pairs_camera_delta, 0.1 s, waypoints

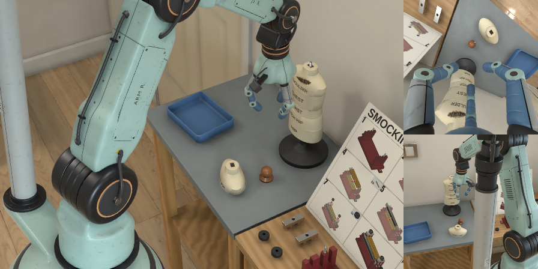R 167 -67 1538, 5 74 67, -47 -57 67, 52, tips 0 -34 146, 29 17 146, -29 17 146. Base. Camera 1206, -4 -75 -67

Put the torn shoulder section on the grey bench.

position x=+5 y=-24 z=-14 rotation rx=+0.0 ry=+3.5 rz=+3.6 grip=+1 thumb thumb_x=+0 thumb_y=+0 thumb_z=+0 index index_x=+0 index_y=+0 index_z=+0 middle middle_x=+0 middle_y=+0 middle_z=+0 | base forward=+0 left=+0 turn_left=+0.0
